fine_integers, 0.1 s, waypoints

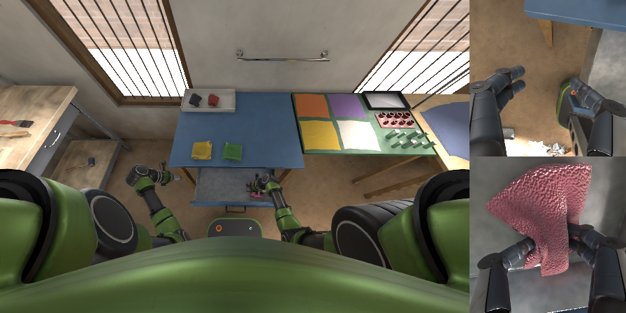R 357 -140 668, 0 -9 -100, -1 -100 9, 35, tips 0 -21 141, 12 32 146, -12 32 145. L 383 363 853, 25 10 -96, 6 -99 -9, 65, tips 0 42 145, 12 -40 146, -12 -40 146. Base. Head 0 63. Camera 94 1 1705, 45 0 -89, 0 -100 0
35733,-13956,66840,30506,-225,40,3539,0,-2075,14147,1151,3165,14552,-1152,3182,14530,38299,36338,85261,-30218,-716,-3946,6473,0,4157,14520,1152,-4026,14633,-1151,-4025,14614,0,0,0,7,11007

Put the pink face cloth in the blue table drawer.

35693,-13846,66605,30451,-216,-24,3256,0,-2373,14524,1151,2533,14605,-1152,2644,14627,38276,36346,85270,-30323,-615,-3850,6500,0,4130,14523,1152,-4051,14636,-1151,-4004,14617,-24,44,2,25,11003
